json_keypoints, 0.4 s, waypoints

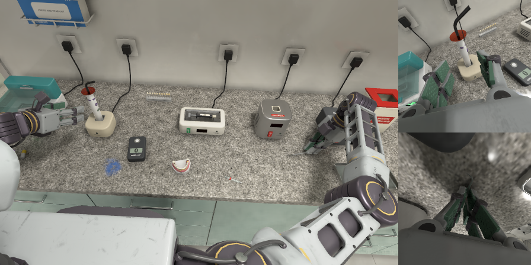R 566 -654 26, -8 28 -96, -97 -24 1, 7. L 535 233 194, 82 -19 -54, -22 -98 1, 60. Camera 11 -194 743, 65 -1 -76, 4 -100 4
{"right": {"points": [575.4, -687.5, 140.9, 578.5, -650.5, 26.0, 552.6, -656.9, 26.4]}, "left": {"points": [436.6, 256.0, 258.8, 526.6, 194.4, 194.7, 544.1, 272.5, 194.1]}}

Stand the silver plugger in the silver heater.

{"right": {"points": [574.3, -636.3, 229.5, 584.9, -618.7, 110.9, 565.5, -625.3, 109.9]}, "left": {"points": [436.4, 256.1, 258.7, 526.4, 194.3, 194.8, 544.0, 272.4, 194.1]}}
